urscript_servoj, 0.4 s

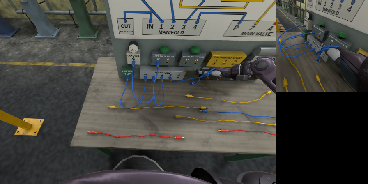R joints 45 70 -50 86 113 -55 -21, 489 -302 992, -15 38 -91, 89 45 5, 14, tips 49 82 69, 19 113 90, 3 104 102, -14 108 93, -33 99 76. Torso joints 737. Base. Head 2 56. Camera 126 0 1445, 56 2 -83, 3 -100 0
servoj([0.7794, 1.2293, -0.8684, 1.5076, 1.9655, -0.9586, -0.3679])
rq_move(212)
set_thumb([0.049, 0.082, 0.069])
set_index([0.019, 0.113, 0.090])
set_middle([0.003, 0.104, 0.102])
set_ring([-0.014, 0.108, 0.093])
set_little([-0.033, 0.099, 0.076])
set_torso([0.737])
set_base([0.000, 0.000, 0.0000])
set_head([0.0273, 0.9780])

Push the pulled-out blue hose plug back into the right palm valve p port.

servoj([0.7603, 1.2504, -0.8504, 1.5140, 2.0072, -0.9497, -0.3996])
rq_move(56)
set_thumb([0.012, -0.015, 0.101])
set_index([0.013, 0.089, 0.104])
set_middle([0.005, 0.037, 0.063])
set_ring([-0.008, 0.033, 0.057])
set_little([-0.017, 0.032, 0.054])
set_base([0.000, 0.000, 0.0014])
